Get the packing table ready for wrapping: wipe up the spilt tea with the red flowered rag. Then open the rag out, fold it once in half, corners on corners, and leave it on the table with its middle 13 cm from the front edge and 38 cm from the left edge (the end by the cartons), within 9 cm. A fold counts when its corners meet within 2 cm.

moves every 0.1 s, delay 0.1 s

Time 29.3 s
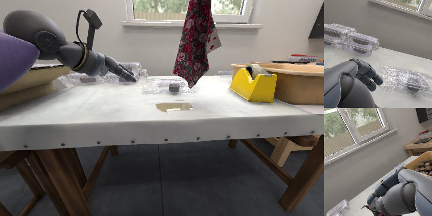C523 R525456351438544565572500569000t518538606i526542608m507542608e592482289 L475513345576556532539500408045t517490605i526429607m507429607e409525256 E495523

R497497501500506500500 L502496499503499491500i500499500m500499500
R497497501500507500500 L503495499504499490500
R497496501500508500500 L503495499505499490500
R497496502500508500500 L503494499505499490500
R496497502500507500500 L503495499505499489500t500501500
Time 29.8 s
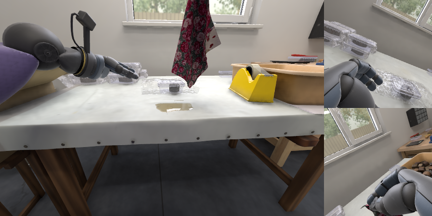C523 R523455352446544572580500560000t518539606i526542608m507542608e585480291 L477511345584540537540501408046t517490605i526429607m507429607e412530252 E495523

R496497502500508500500 L503495499505499489500
R496496501500508500500 L503495500505499490500
R496496501500507500500e488493503 L503494500505498490500
R497497501500507500500e489493503 L504495499505499490500t500501500i500499500m500499500
R497497501500508500500 L503495499505499490500
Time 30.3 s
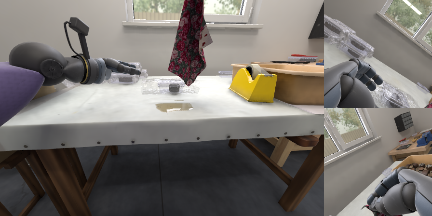C523 R522454354457545578587500548000t518539606i526542608m507542608e579476293 L479508345589519541542501409047t517491606i526429607m507429607e417536247 E495523

R496497502500508501500 L503495499504499489500
R495496502501507500500 L504494499504499489500
R496497502500508500500 L504495499505499490500t500501500i500499500m500499500
R497497501500508500500 L503495500505499490500
R497497501500507500500 L503495500504499491500
